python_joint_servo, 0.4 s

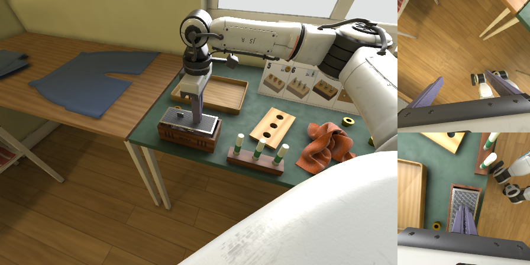R joints 90 46 -87 93 -90 93 5, 498 -243 901, 0 0 -100, -67 74 0, 3. L joints 107 64 -87 112 104 -104 50, 399 300 1013, 0 0 -100, 0 -100 0, 128. Torso joints 321. Base. Head -30 48. Camera 138 -39 1289, 58 -34 -74, -50 -87 0
right.servo_j([1.565, 0.800, -1.517, 1.627, -1.571, 1.621, 0.092])
right.gripper.move(0.003)
left.servo_j([1.868, 1.108, -1.511, 1.947, 1.820, -1.822, 0.876])
left.gripper.move(0.128)
torso.move(0.321)
base.move(0.000, 0.000, 0.000)
head.move(-0.525, 0.837)

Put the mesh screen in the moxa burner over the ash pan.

right.servo_j([1.551, 0.811, -1.522, 1.637, -1.580, 1.606, 0.099])
right.gripper.move(0.000)
